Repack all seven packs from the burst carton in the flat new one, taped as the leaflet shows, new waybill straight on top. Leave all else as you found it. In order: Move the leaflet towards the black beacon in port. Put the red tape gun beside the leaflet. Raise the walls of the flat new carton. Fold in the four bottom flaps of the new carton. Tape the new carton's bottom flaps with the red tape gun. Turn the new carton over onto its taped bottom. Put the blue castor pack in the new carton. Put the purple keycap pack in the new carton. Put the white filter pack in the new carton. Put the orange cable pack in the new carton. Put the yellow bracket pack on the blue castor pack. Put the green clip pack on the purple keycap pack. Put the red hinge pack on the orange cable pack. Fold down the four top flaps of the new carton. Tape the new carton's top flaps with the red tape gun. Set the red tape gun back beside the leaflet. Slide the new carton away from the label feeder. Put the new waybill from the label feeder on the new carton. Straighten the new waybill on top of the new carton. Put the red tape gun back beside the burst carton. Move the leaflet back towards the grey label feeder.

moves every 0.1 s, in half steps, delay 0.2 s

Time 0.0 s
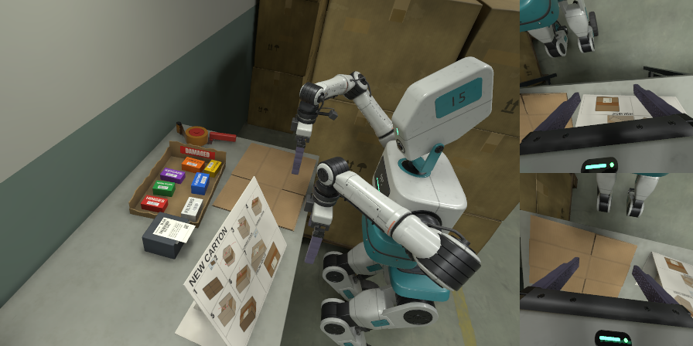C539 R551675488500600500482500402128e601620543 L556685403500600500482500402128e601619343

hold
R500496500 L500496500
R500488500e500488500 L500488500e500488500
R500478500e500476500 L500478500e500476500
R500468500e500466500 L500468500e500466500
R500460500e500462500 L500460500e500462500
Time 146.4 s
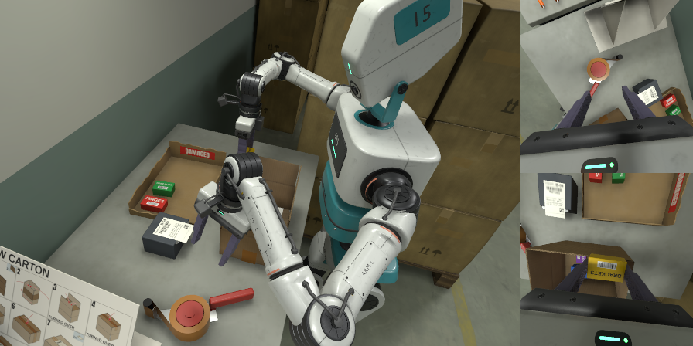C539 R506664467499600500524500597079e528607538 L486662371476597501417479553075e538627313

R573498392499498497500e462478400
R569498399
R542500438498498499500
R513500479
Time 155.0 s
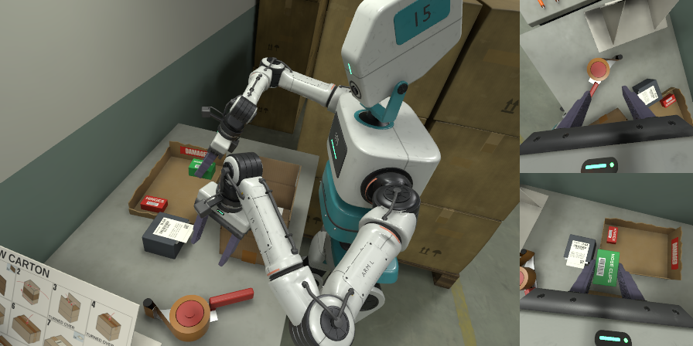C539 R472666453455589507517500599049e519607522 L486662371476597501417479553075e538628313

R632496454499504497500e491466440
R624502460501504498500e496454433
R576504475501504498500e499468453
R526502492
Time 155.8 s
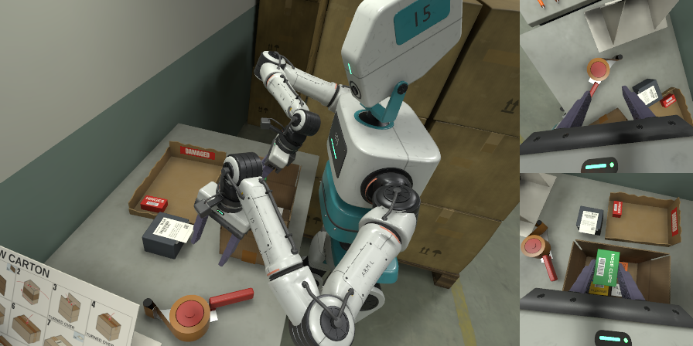C539 R510663441455589510521500598049e517596505 L486662372476597501417479553075e538628313

R501500498
R501500496
hold
hold
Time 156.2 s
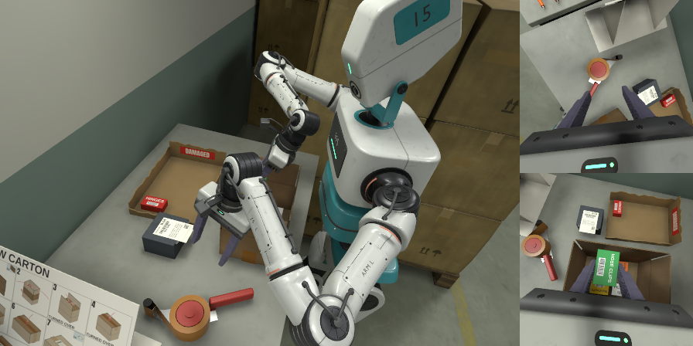C539 R510663440456589510521500598049e517597505 L486662371476597501417479553075e538628313

hold
R502548501
R502596501
R500612500
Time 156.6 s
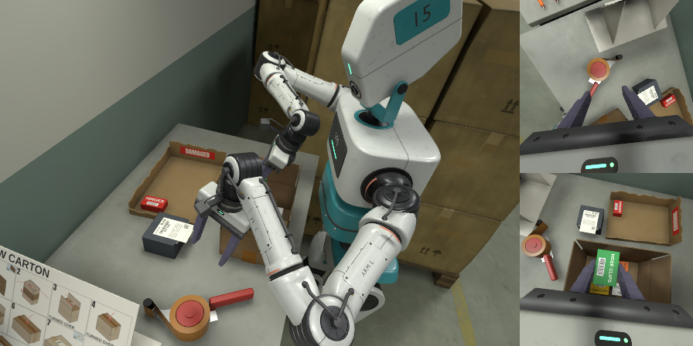C539 R510664440456589510521500598049e517597505 L486662371476597501417479553075e538628313

R498610499
R494610498
R488608498
R482602496
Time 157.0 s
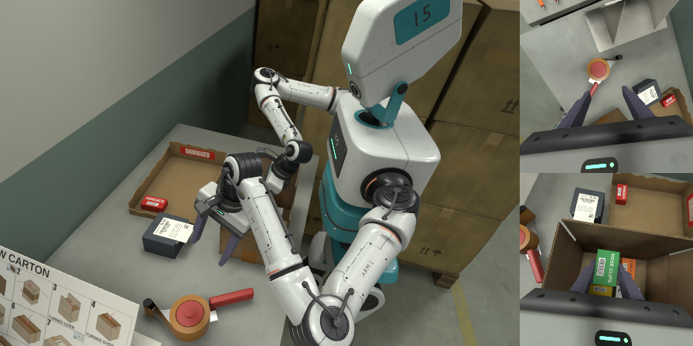C539 R510689440456589510521500598049e514609502 L486662371476597501417479553075e538628313

R482592496
R489572496
R496552499499500502512
R500528500
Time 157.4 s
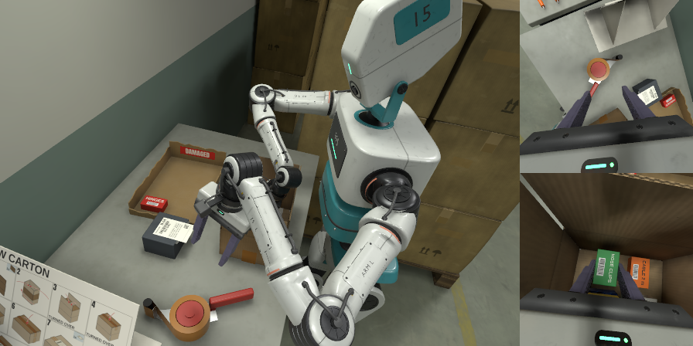C539 R506711439456589510521500598049e514622499 L486662371476597501417479553075e538628313

R500508500
hold
hold
hold
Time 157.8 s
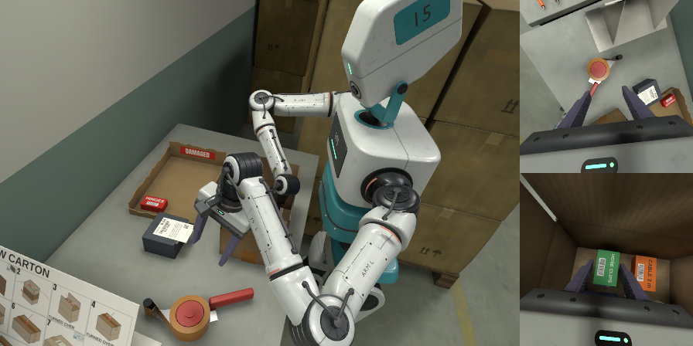C539 R506716439455589510521500598061e514627498 L486662371476597501417479553075e538628313

hold
hold
R499500502
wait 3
R506446502
R514392503e497430516 Le500498500
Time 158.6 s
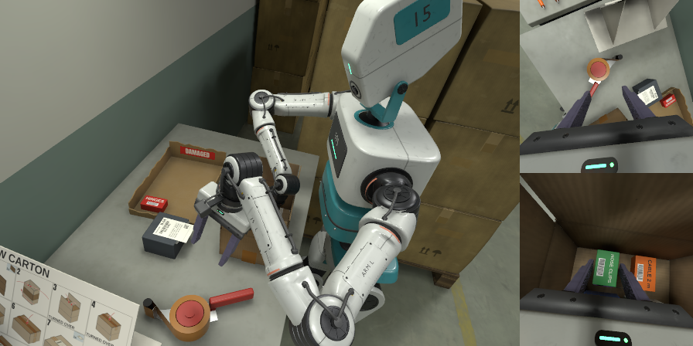C539 R506716439455589510521500598061e514627498 L486662371476597501417479553075e538628313

R518374504
R517376506501500498503
R513376505
R505376504
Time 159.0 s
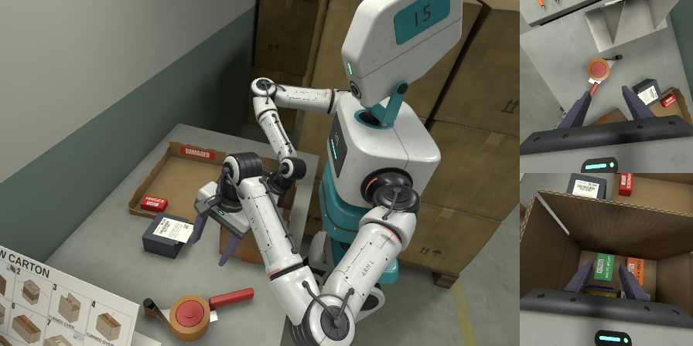C539 R508698440455589509521501598061e514615501 L486662371476597501417479553075e538627313

R489376507
R471384511502500501500
R438414521
R407448530500498500500
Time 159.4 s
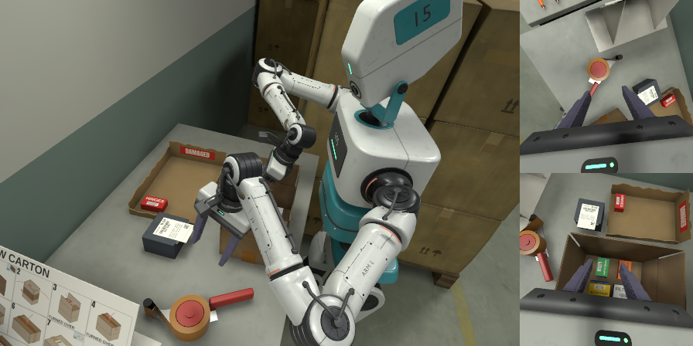C539 R509671441456589509521500598064e516601506 L486662371476597501417479552075e538627313

R388484536
R383512538
R385530539e503524528
R385540539e500526519
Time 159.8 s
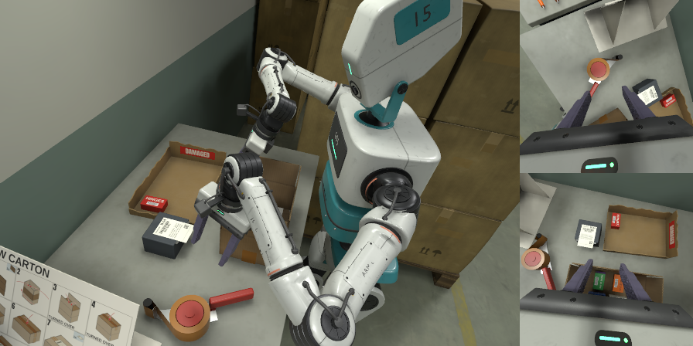C539 R491658446456589509520500598064e519597516 L486662371476597501417479553075e538627313

R386544537499498502500e496534511
R388548538e494536504
R390552536501498503500e492534493
R393556535
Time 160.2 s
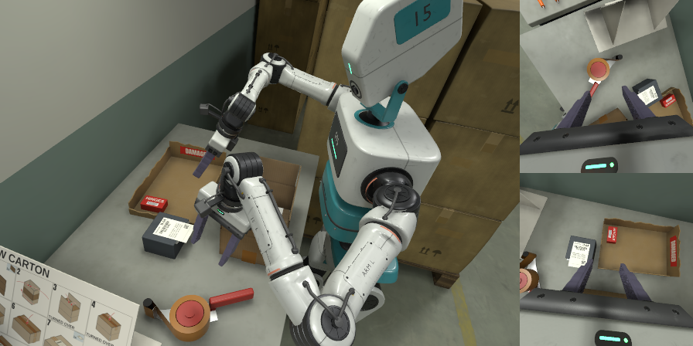C539 R466666454456590509519500598064e519604520 L486662371476597501417479553075e538627313

R395562534499498502500
R398568533
R408580528
R420592523501498503500
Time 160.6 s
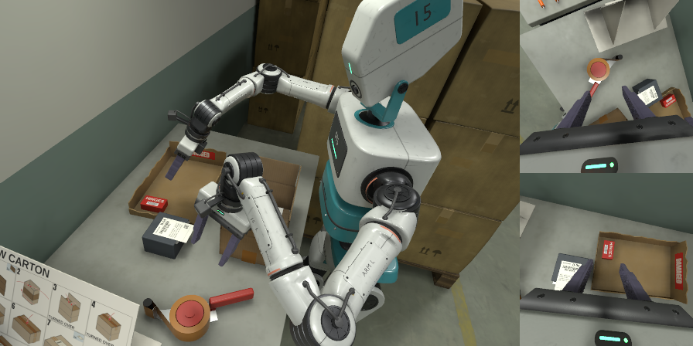C539 R442677462456590508518500598064e517612516 L486662371476597501417479553075e538627313

R439606517
R461608510
R482570504
R494524498
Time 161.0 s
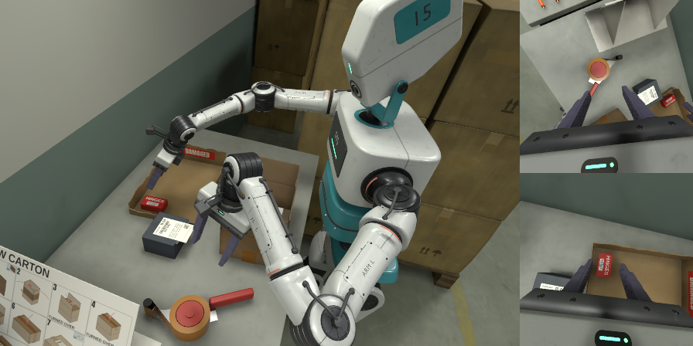C539 R424697468457590508518500598064e514625505 L486662371476597501417479552075e538627313

hold
hold
hold
hold
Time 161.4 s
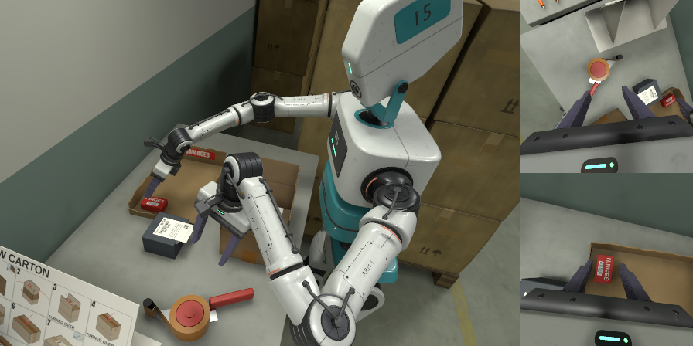C539 R422706468455589508517500598064e515630501 L486662371476597501417479553075e538627313

R502502501
hold
R500502500
hold
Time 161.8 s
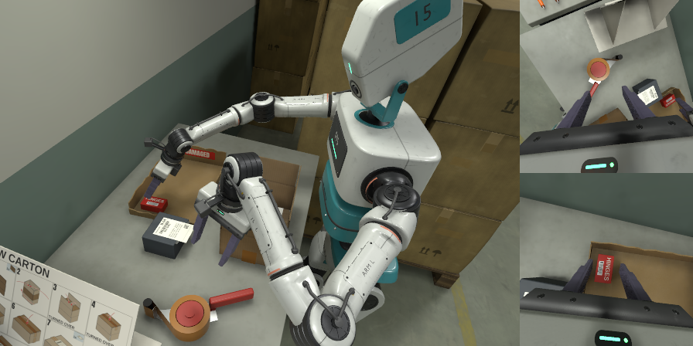C539 R422706468455589508517500598064e515630502 L486662371476597501417479553075e538627313

hold
hold
R501528498
R499558497
R499568497
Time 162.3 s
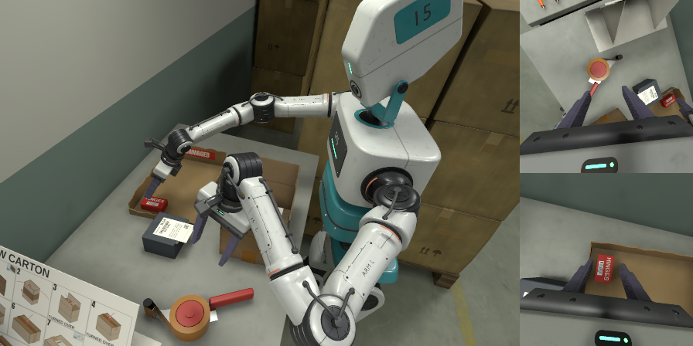C539 R422706468455589508517500598064e515630501 L486662371476597501417479553075e538627313

R499562497
R500552500
R502540501
R500520500
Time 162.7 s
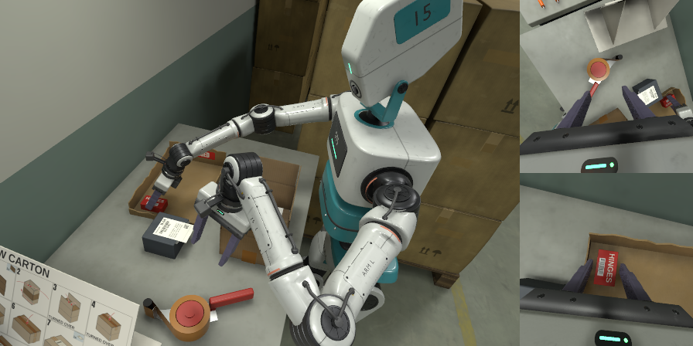C539 R422722468456589508517500598064e517640494 L486662371476597501417479553075e538627313

hold
hold
R500500500500500500484
hold
hold
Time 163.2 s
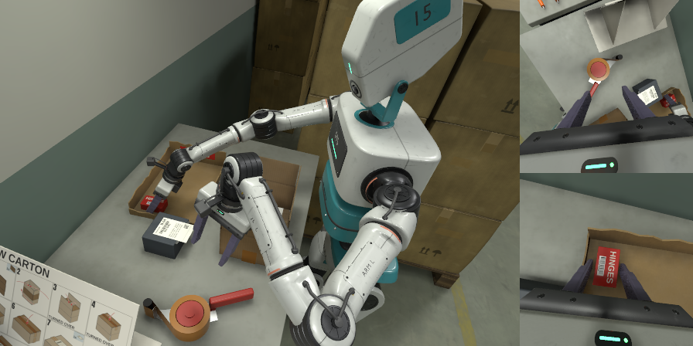C539 R422725468455589508517500598064e517641492 L486662371476597501417479553075e538627313

hold
hold
hold
R498444499500500500497e492460535
R498386499e486428561
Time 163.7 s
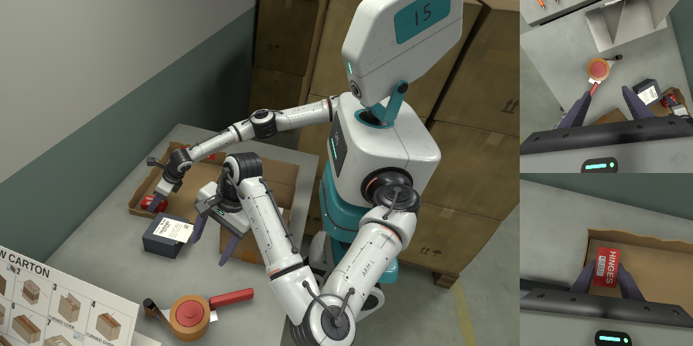C539 R422725468455589508517500598050e517641492 L486662371476597501417479553075e538627313

R499360502500502500500e488420553
R508366496e491426537
R535382495e501430558
R568402494e510438575
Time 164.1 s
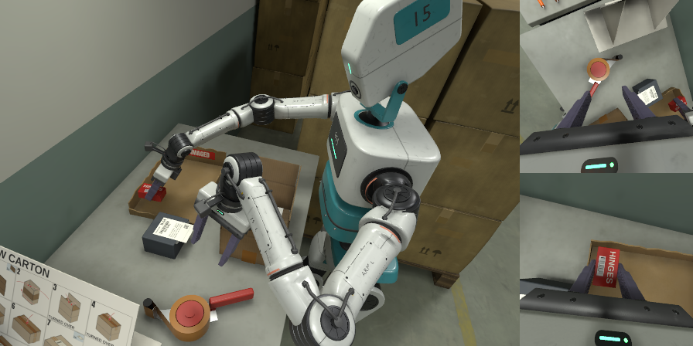C539 R422706468455589508518500598049e515630501 L486662371476597501417479553075e538627313

R593418494500502500500e520444579
R606424492e524446572
R615434491e525452562
R620440490499502497500
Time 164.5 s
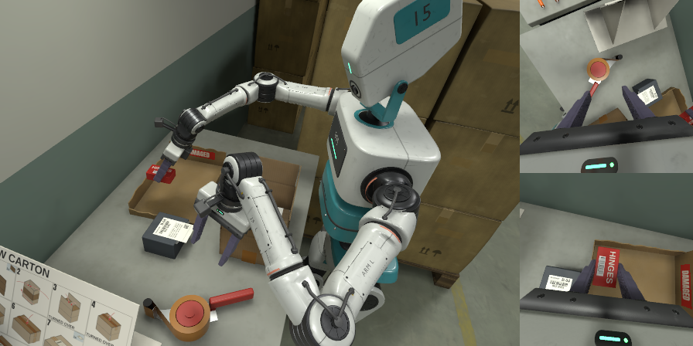C539 R435684466455589508518500598049e516616516 L486662372476597501417479553075e538627313

R623446492
R625454492501502498500
R628462491
R630468490e516470516
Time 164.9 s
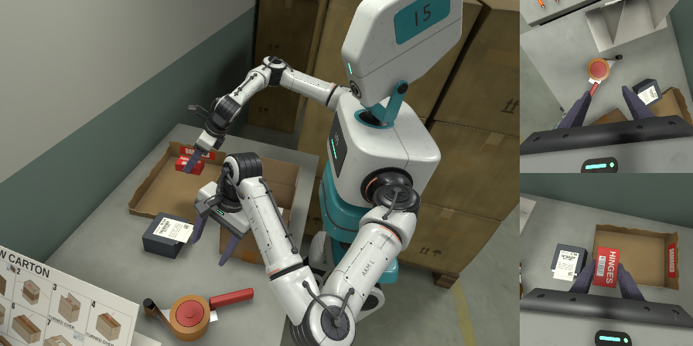C539 R461671465455589508519501598049e522607528 L486662371476597501417479553075e538627313

R632476490501502498500e511470506
R632484492e504476495
R632494490e497478484
R630500490501502498500e489478471
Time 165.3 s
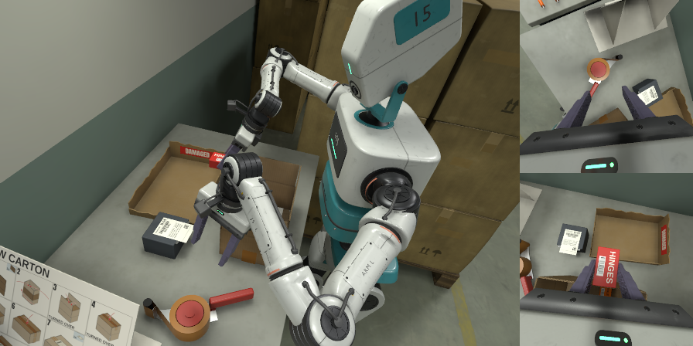C539 R489664463455589509520500598049e525601532 L486662371476597501417479553075e538627313

R589500494e490484473
R534500499
hold
hold
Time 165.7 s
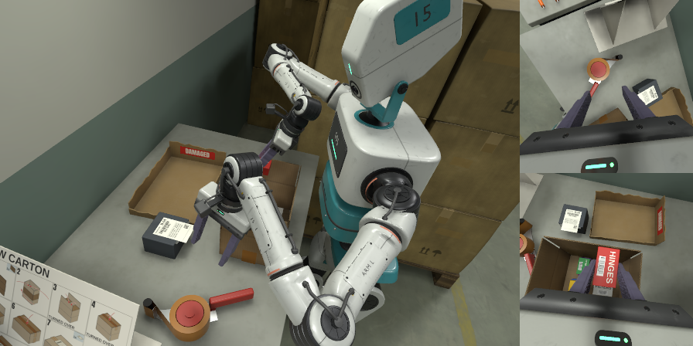C539 R515663462455589510521500598049e524596527 L486662371476597501417479553075e538627313

hold
hold
hold
R501498498
hold
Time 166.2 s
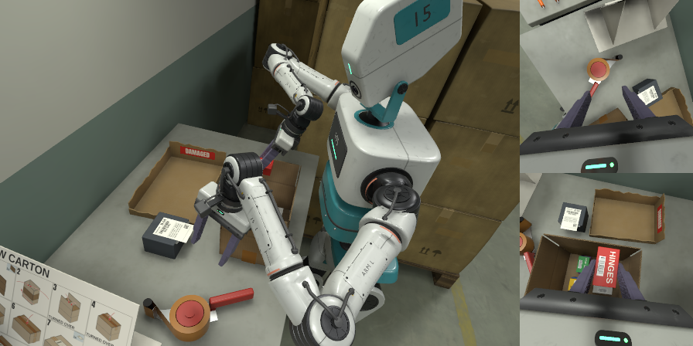C539 R515663462455589510521500598049e524597527 L486662371476597501417479553075e538627313

hold
hold
R500546500
R499592497
R499610497
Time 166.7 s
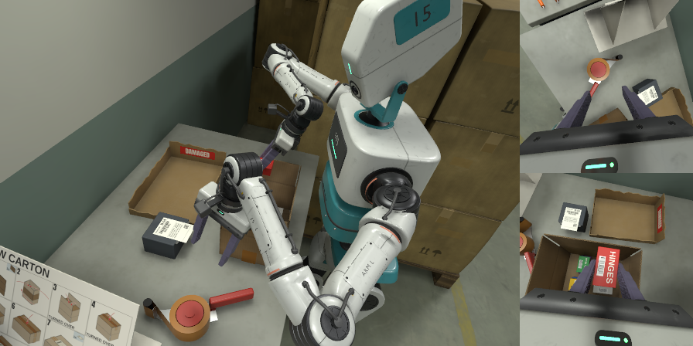C539 R515663462456589510521500598049e524596527 L486662371476597501417479553075e538627313

R499608497
R497608503
R491606508
R486600510
